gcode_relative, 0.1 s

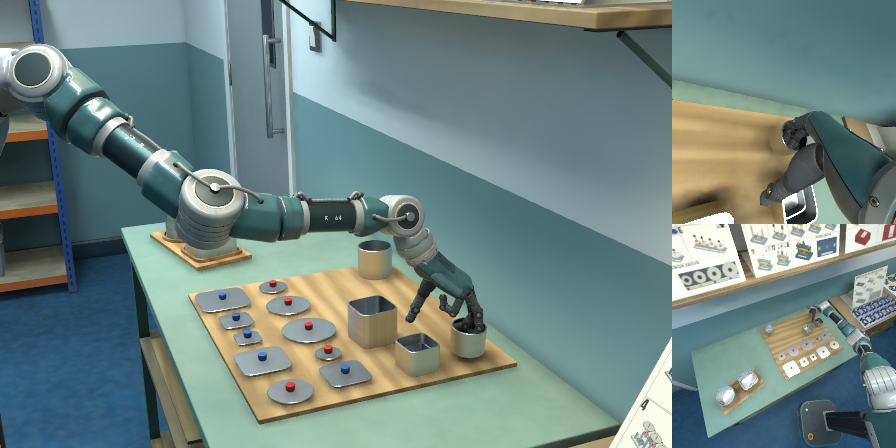R 92 -818 889, 7 11 -99, -9 -99 -12, 83, tips 15 -12 123, 20 104 125, 4 69 121, -12 105 122, -21 37 55. Base. Camera -1221 -682 1510, 95 4 -32, 3 -100 -2

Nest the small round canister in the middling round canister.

G91 G1 X-0.2 Y-0.3 Z2.7 A0.0 B0.0 C0.0 S81.7
